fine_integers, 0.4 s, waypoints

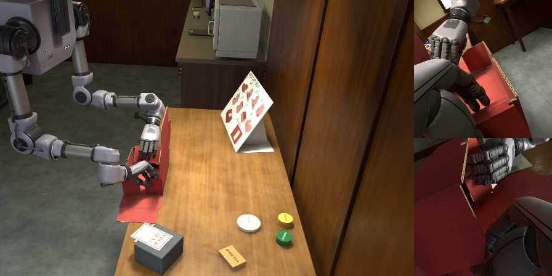R 464 -107 835, 58 27 -77, -2 95 32, 0, tips 15 38 123, 21 50 124, 5 52 124, -12 55 121, -28 49 109. L 370 86 832, -11 -25 -96, -20 95 -22, 47, tips 15 -16 125, 23 -76 126, 5 -78 125, -14 -78 122, -34 -74 109. Base. Camera 878 -1340 1763, -14 86 -49, 98 18 5
46424,-10705,83455,1107,24891,4157,0,1536,3798,12323,2064,4954,12423,500,5228,12418,-1151,5538,12137,-2843,4883,10945,37032,8631,83198,2837,-29734,3597,4668,1524,-1570,12477,2314,-7641,12555,500,-7836,12529,-1356,-7805,12159,-3369,-7382,10908,0,0,0

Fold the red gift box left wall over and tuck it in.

46288,-10724,83189,1127,24949,4191,0,2050,6018,11416,1866,2937,11286,500,4556,12060,-1155,5278,12037,-2882,4870,10945,36984,8651,82583,3097,-29396,2288,2889,1625,-3002,12220,2259,-6988,12445,500,-7350,12422,-1357,-7718,12160,-3347,-7218,10908,0,0,-2
